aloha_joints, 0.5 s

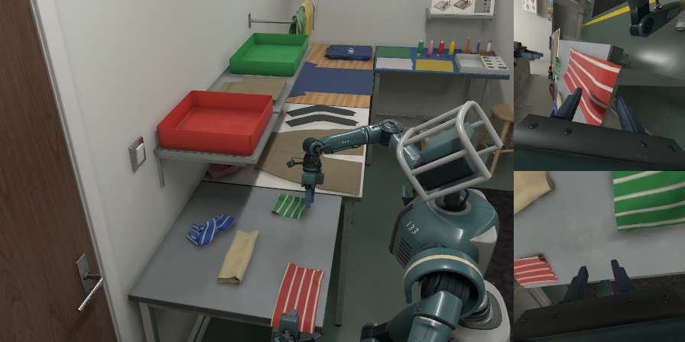R joints 113 66 -112 102 -69 81 37, 444 -305 111, 0 24 -97, -8 -97 -24, 42. L joints 27 57 -39 100 -61 64 -166, 417 171 -2, 0 -88 -48, -1 48 -88, 61. Torso joints 296. Base. Camera 261 1128 1095, 22 -83 -51, -97 -24 -3
[0.474, 0.996, -0.686, 1.742, -1.064, 1.110, -2.905, 0.56, 1.979, 1.151, -1.950, 1.774, -1.207, 1.406, 0.646, 0.39, 0.296, 0.000, 0.000, 0.000]

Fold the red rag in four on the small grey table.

[0.477, 0.998, -0.680, 1.750, -1.054, 1.111, -2.896, 0.35, 1.979, 1.151, -1.950, 1.774, -1.207, 1.406, 0.646, 0.39, 0.296, 0.000, 0.000, 0.000]
